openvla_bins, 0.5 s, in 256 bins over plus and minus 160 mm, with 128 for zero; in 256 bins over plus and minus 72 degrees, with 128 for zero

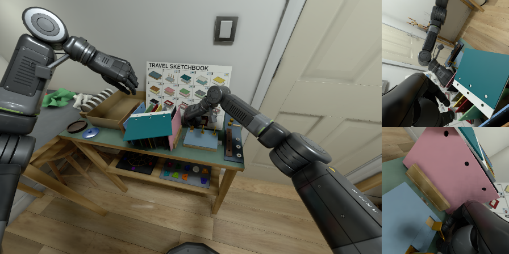R 9 -8 648, 4 57 82, -99 -8 10, 6, tips 15 32 124, 16 62 126, 6 44 74, -10 40 66, -22 39 60. L -219 -127 461, 10 38 92, -98 -13 16, 1, tips 15 -35 125, 16 -58 126, 7 -44 74, -10 -41 66, -22 -39 60. Base. Head 4 33. Camera 1259, -1 -73 -68

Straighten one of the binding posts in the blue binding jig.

128 129 129 128 128 128 0 128 132 127 128 123 128 128 128 128 128 128 128 128 128 128 128 128 128 128 128 128 3 128 128 128 128 128 128 128 128 128 128 128 128 128 128 128 128 128 128 128 128
